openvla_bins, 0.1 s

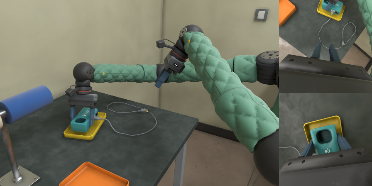R -243 123 970, -6 99 10, -98 -8 17, 70. L 74 -41 895, -53 76 38, 6 -41 91, 27. Camera 556, 0 -91 -41

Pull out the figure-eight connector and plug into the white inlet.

128 131 129 128 128 128 138 128 128 128 128 128 128 62
